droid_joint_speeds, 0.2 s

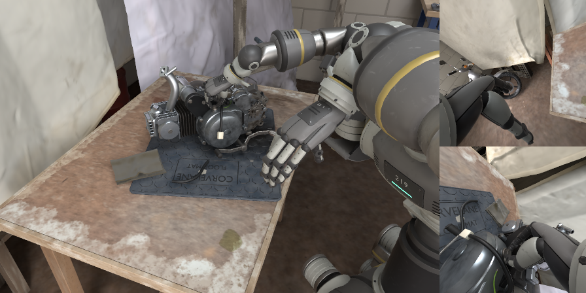R joints 107 134 -84 123 74 -45 1, 371 -610 191, -7 -35 -93, 99 -17 -1, 2, tips 12 28 104, 13 48 105, 6 36 57, -8 34 51, -18 34 45. L joints 155 16 -75 122 96 -103 107, 470 -50 391, 0 0 -100, -100 0 0, 81, tips 13 10 103, 18 -89 104, 3 -90 105, -11 -90 102, -24 -88 86. Torso joints 138. Camera 749 296 739, -32 -74 -59, -92 40 0

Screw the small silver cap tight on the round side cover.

[-0.01, -0.17, 0.07, 0.16, -0.71, -0.59, 1.31, 1.00, 0.003, 0.016, -0.007, -0.001, -0.011, -0.004, 0.000, 0.005, -0.006, 0.000, 0.003, -0.005, 0.000, 0.000, 0.000, -0.02, 0.01, -0.01, 0.00, -0.01, 0.01, -0.01, 0.00, 0.000, 0.000, 0.000, 0.000, 0.000, 0.000, 0.000, 0.000, 0.000, 0.000, 0.000, 0.000, 0.000, 0.000, 0.000, 0.002]
